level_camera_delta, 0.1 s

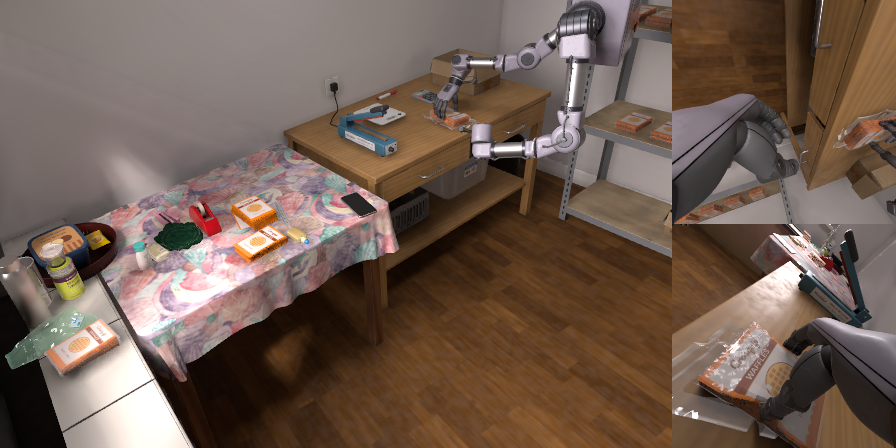R 436 1028 2308, 1 100 0, -79 0 -62, 73, tips 16 -4 125, 24 84 126, 5 84 125, -14 82 122, -35 80 109. L 518 993 1986, 33 0 94, 0 -100 0, 33, tips 15 -23 124, 23 -71 125, 5 -71 125, -13 -71 122, -33 -71 109. Base. Camera 1064, -5 57 82, 100 9 0

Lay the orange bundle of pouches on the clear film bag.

R501501500500500500521t499488496i502521496m500520498r498519498l495520493 L500500500500500500499t500500500i500500500m500500500r500500500l500500500
